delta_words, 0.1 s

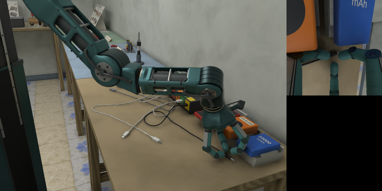R 256 433 562, 33 91 -25, -15 -21 -97, 21, tips 0 -19 137, 16 9 136, -17 10 137. Base. Camera 1296, 1 41 91, 100 -2 0

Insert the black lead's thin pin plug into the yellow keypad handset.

R right 1 down 9 tipaway 0 open 1t500500500i500500500m500500500 B500500500
